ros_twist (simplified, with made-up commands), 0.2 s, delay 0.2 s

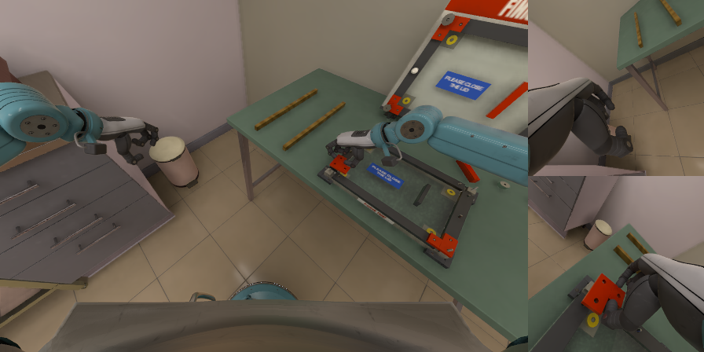R 528 -246 58, 0 1 -100, 68 73 0, 15, tips 16 26 107, 18 66 108, 6 45 62. L 493 320 138, 1 0 -100, -95 31 -1, 22, tips 17 -22 106, 17 -73 108, 6 -44 74. Base. Head 0 55. Camera 160 0 501, 57 0 -82, 0 -100 0

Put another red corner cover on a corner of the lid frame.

right_twist: {linear: {x: 0.000, y: 0.000, z: 0.000}, angular: {x: 0.00, y: 0.00, z: 0.00}}
right_gripper: {position: 0.000}
right_thumb: {thumb_x: 0.000, thumb_y: 0.000, thumb_z: 0.000}
right_index: {index_x: 0.000, index_y: 0.000, index_z: 0.000}
right_middle: {middle_x: 0.000, middle_y: 0.000, middle_z: 0.000}
left_twist: {linear: {x: 0.000, y: 0.000, z: 0.000}, angular: {x: 0.00, y: 0.00, z: 0.00}}
left_gripper: {position: 0.022}
left_thumb: {thumb_x: 0.000, thumb_y: 0.000, thumb_z: 0.000}
left_index: {index_x: 0.000, index_y: 0.000, index_z: 0.000}
left_middle: {middle_x: 0.000, middle_y: 0.000, middle_z: 0.000}
cmd_vel: {linear: {x: 0.000, y: 0.000}, angular: {z: 0.00}}
head: {pan: 0.00, tilt: 0.00}
